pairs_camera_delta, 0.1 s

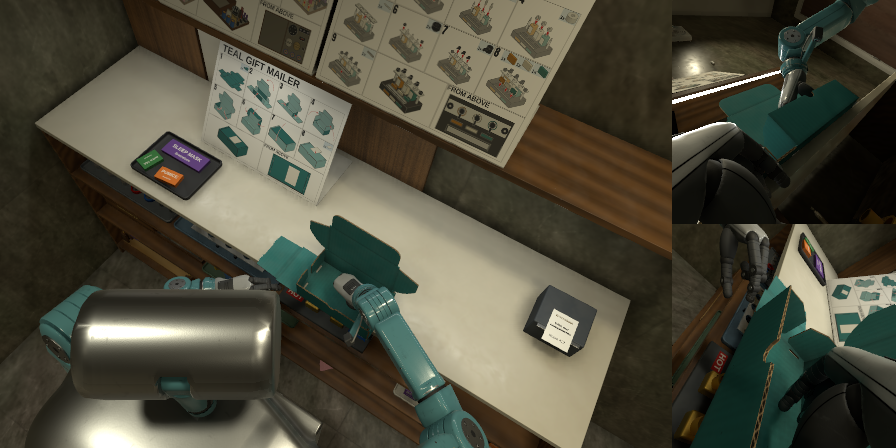R 39 182 1220, 15 39 91, -60 -69 40, 29, tips 15 16 124, 15 76 125, 6 43 74. L -168 174 1281, 75 18 64, -64 44 63, 27, tips 15 -17 125, 15 -76 126, 6 -43 74. Base. Camera 1945, 5 -53 -85

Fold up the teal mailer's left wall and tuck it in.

R: position x=+1 y=+7 z=+8 rotation rx=-0.7 ry=+0.0 rz=-0.1 grip=+2 thumb thumb_x=+2 thumb_y=+1 thumb_z=+0 index index_x=+1 index_y=+6 index_z=+1 middle middle_x=+0 middle_y=+0 middle_z=+0 | L: position x=+9 y=-9 z=+5 rotation rx=+0.1 ry=-0.8 rz=-1.3 grip=+1 thumb thumb_x=+0 thumb_y=+0 thumb_z=+0 index index_x=+0 index_y=+0 index_z=+0 middle middle_x=+0 middle_y=+0 middle_z=+0 | base forward=+0 left=+0 turn_left=+0.0
